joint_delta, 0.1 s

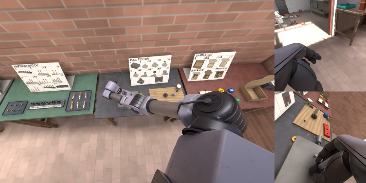R joints 38 -1 28 -13 -101 161, 462 -328 893, 0 0 -100, -93 -36 0, 22, tips 13 29 124, 22 67 125, 5 65 125, -12 61 122, -31 62 110. L joints -39 9 134 144 87 -52, 231 327 981, 50 12 -86, 35 -94 7, 96, tips 15 12 123, 26 -105 124, 5 -106 125, -16 -106 122, -40 -102 103. Torso joints 655. Base. Head -59 63. Camera 192 -54 1748, 23 -39 -89, -86 -51 0

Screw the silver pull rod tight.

R503500495500501499507t501495500i501505500m500505500r500506500l499505500 B500500500 E500500
